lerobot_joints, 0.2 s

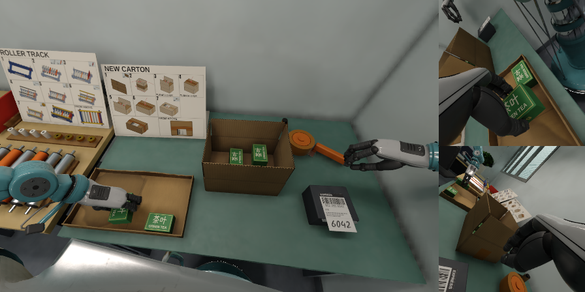R joints 24 44 -1 91 102 -82 -65, 463 -287 207, 13 40 -91, 27 86 42, 6, tips 15 37 124, 21 57 126, 4 58 125. L joints 72 99 -111 131 83 -27 -51, 248 335 93, 8 13 -99, -30 95 10, 47, tips 16 -15 124, 21 -77 125, 4 -77 125. Torso joints 332. Base. Head 12 52. Camera 133 15 621, 60 13 -79, 21 -98 0
{"right_j1.pos": 24.0, "right_j2.pos": 44.1, "right_j3.pos": -1.4, "right_j4.pos": 91.4, "right_j5.pos": 101.8, "right_j6.pos": -82.2, "right_j7.pos": -64.8, "right_grip.pos": 6, "right_thumb_x.pos": 15.4, "right_thumb_y.pos": 36.7, "right_thumb_z.pos": 124.1, "right_index_x.pos": 21.1, "right_index_y.pos": 57.1, "right_index_z.pos": 125.5, "right_middle_x.pos": 4.0, "right_middle_y.pos": 57.6, "right_middle_z.pos": 125.5, "left_j1.pos": 71.8, "left_j2.pos": 98.5, "left_j3.pos": -111.3, "left_j4.pos": 131.4, "left_j5.pos": 82.9, "left_j6.pos": -26.9, "left_j7.pos": -51.4, "left_grip.pos": 49, "left_thumb_x.pos": 15.5, "left_thumb_y.pos": -15.1, "left_thumb_z.pos": 124.3, "left_index_x.pos": 21.3, "left_index_y.pos": -76.6, "left_index_z.pos": 125.2, "left_middle_x.pos": 3.6, "left_middle_y.pos": -77.1, "left_middle_z.pos": 125.1, "t1.pos": 332.3, "forward.pos": 0.0, "left.pos": 0.0, "turn_left.pos": 0.0, "pan.pos": 12.0, "tilt.pos": 52.1}

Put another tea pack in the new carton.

{"right_j1.pos": 24.0, "right_j2.pos": 43.9, "right_j3.pos": -1.6, "right_j4.pos": 90.9, "right_j5.pos": 101.7, "right_j6.pos": -82.1, "right_j7.pos": -65.2, "right_grip.pos": 6, "right_thumb_x.pos": 15.2, "right_thumb_y.pos": 36.1, "right_thumb_z.pos": 123.7, "right_index_x.pos": 21.0, "right_index_y.pos": 57.8, "right_index_z.pos": 124.8, "right_middle_x.pos": 4.0, "right_middle_y.pos": 57.8, "right_middle_z.pos": 125.0, "left_j1.pos": 74.9, "left_j2.pos": 98.6, "left_j3.pos": -114.1, "left_j4.pos": 131.2, "left_j5.pos": 83.2, "left_j6.pos": -27.6, "left_j7.pos": -51.7, "left_grip.pos": 33, "left_thumb_x.pos": 16.4, "left_thumb_y.pos": -31.7, "left_thumb_z.pos": 121.6, "left_index_x.pos": 21.1, "left_index_y.pos": -66.1, "left_index_z.pos": 123.4, "left_middle_x.pos": 3.7, "left_middle_y.pos": -70.7, "left_middle_z.pos": 123.5, "t1.pos": 334.8, "forward.pos": 0.0, "left.pos": 0.0, "turn_left.pos": 0.0, "pan.pos": 11.9, "tilt.pos": 52.0}
